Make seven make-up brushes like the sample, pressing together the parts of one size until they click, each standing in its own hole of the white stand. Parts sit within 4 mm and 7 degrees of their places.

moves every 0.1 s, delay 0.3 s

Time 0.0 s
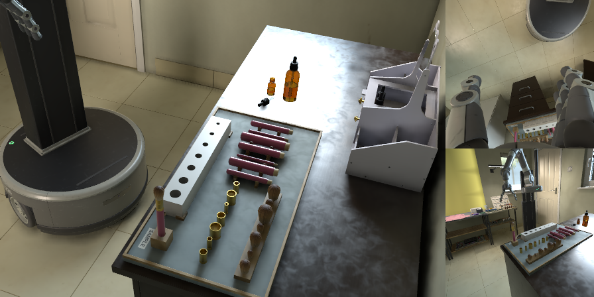C540 R370648526500600500568500573152t500408676i530590678m500590678r470590678e366507594

hold
Ri500503499r500503499
Ri500513494r500513494
Ri500520490r500520490
Ri500528482r500528482
Ri500522485r500522485
Ri500515489r500515489
Ri500508494r500508494
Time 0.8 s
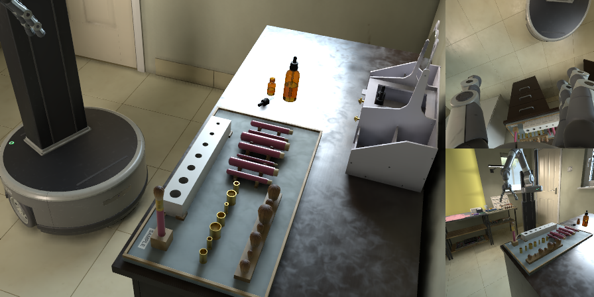C540 R370648526500600500568500573152t500408676i530605672m500590678r470605672e366507594

hold
Rt500501500m500499500
R506499501t500509500m500491500
R515499502501499502500t500512500m500488500
R530498505503498504500t500511500m500489500
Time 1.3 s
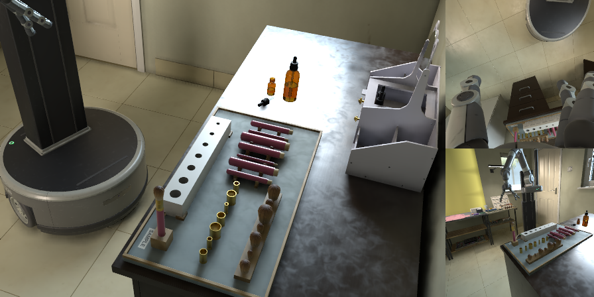C540 R370648526500600500568500573152t500407676i530624657m500590678r470624658e366507594

R546496508505498505500t500509499m500490499
R556495511505497506500t500508499m500489499
R560495515505496506500t500507500m500489500
R561495518506496506500t500507500m500488500
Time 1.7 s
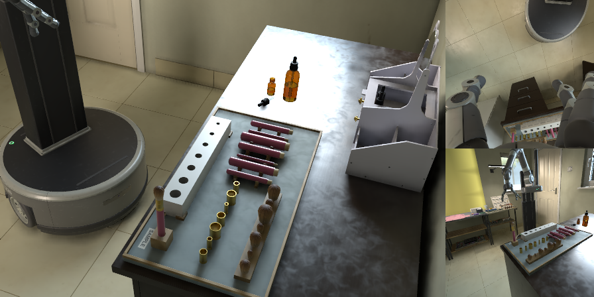C540 R379647527497600503567500574135t500419676i530625657m500577679r470623658e372508594

R561496522506497507500t500507500m500488500
R559497525506497507500t500508500m500488500
R558498528506497507500t500508500m500488500
R556499531505497507500t500508500m500488500
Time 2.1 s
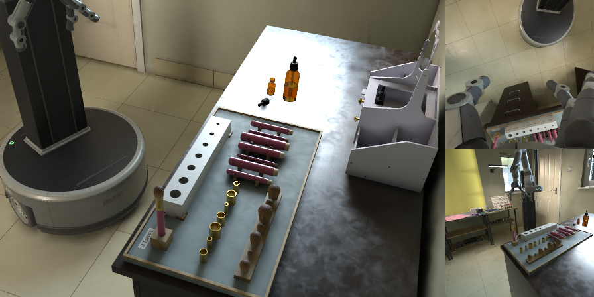C540 R406645535486598511563500578113t500427676i530625657m500564678r470623658e386510593

R554501534505496507500t500509500m500488500
R550501536505496506500t500509500m500488500
R546500536505497506500t500510500m500488500
R536500530504498505500t500510500m500488500
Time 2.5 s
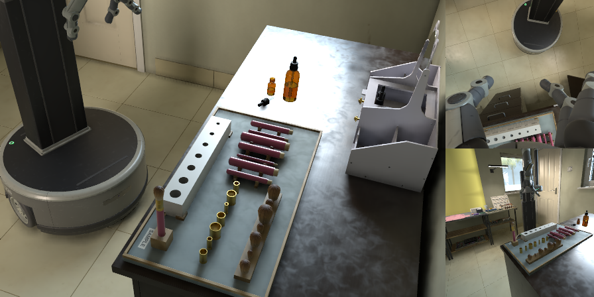C540 R428644546476596517560501580093t500434676i530625657m500551678r470623658e397514593

R524501521503498503500t500510500m500495500
R512500512502499502500t500511500m500495500
Rt500511500
R500500500t500512500
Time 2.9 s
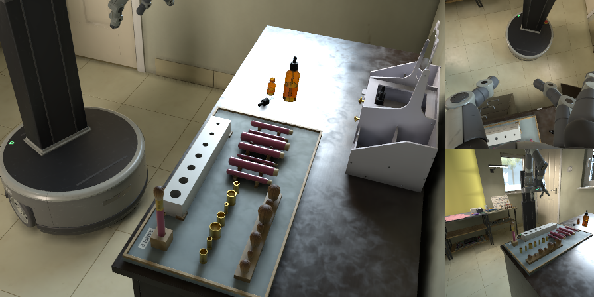C540 R448644561466592522555501583069t500445676i530625657m500537678r470623658e410520594

Rt500512500
Rt500506499i500499501m500490498r500500499
Rt500502499i500499500m500499500r500501499
Rt500507498m500493498 B500500496
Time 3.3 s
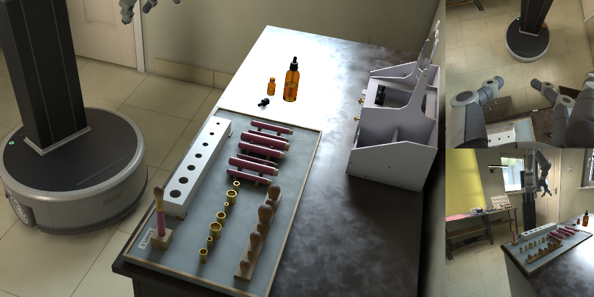C540 R451644565464590523555500584053t500456676i530625657m500533678r470623658e412521594

Rt500503500i500501499m500504501r500505496 B500500486
Rm500504501 B500500472
R499500498r500502498 B500500458
B500500447
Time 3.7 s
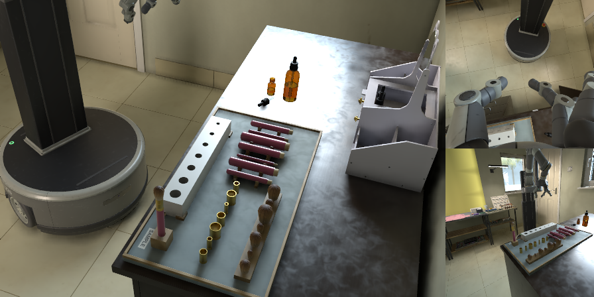C540 R450644564464590523555500583039t500465675i530623658m500527677r470622660e411521593

Rm500501500 B500500438
B500500432
R499500500500501499500 B500500428
B500500428
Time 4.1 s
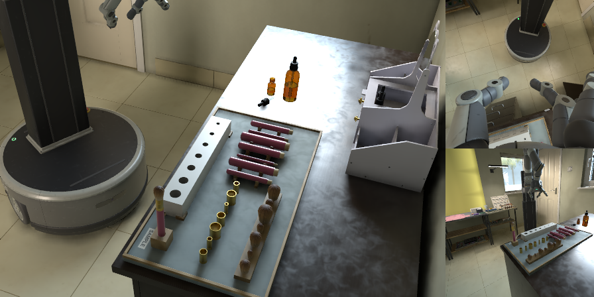C540 R439644553467590527564500576043t500466676i530625656m500532678r470624657e404521587

R499499500500500500500 B500500430
B500500435
R501500500 B500500441
B500500451
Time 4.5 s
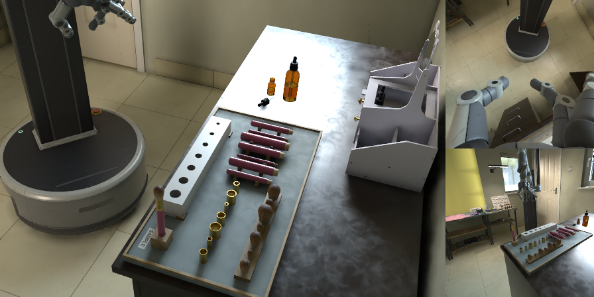C540 R415644537475591534580500560043t500466676i530625656m500532678r470624657e388521578

B500500463
R501500501 B500500477
R502500501 B500500490
B503500499
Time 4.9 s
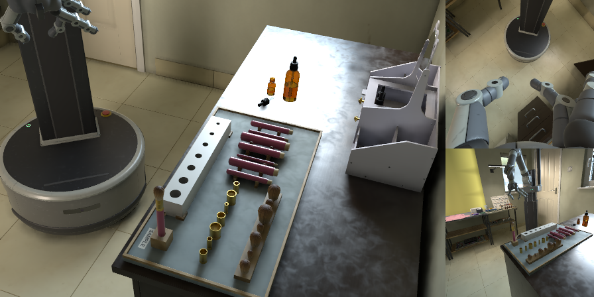C540 R391644528482591538590500543043t500466676i530625656m500532678r470624657e372521573

B510500501
B518500501
B525500501
B531500501
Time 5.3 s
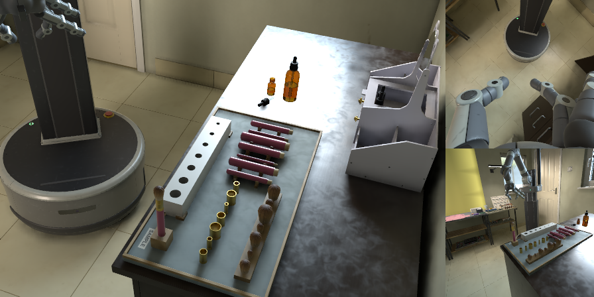C540 R388644527483591539591500540043t500466676i530625656m500532678r470624657e371521573

B538500500
B544500500
B549500501
B554500501
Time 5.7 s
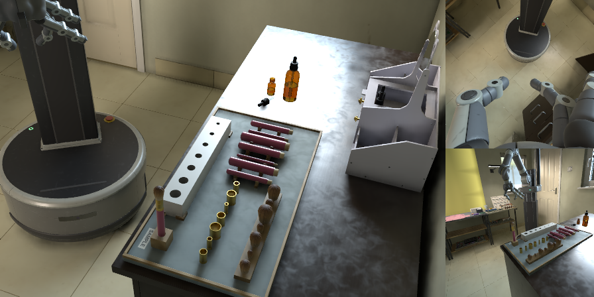C540 R391644517483591538591500541043t500466676i530625656m500532678r470624657e374521563

B559500501
B563500500
B566500500
B568500501
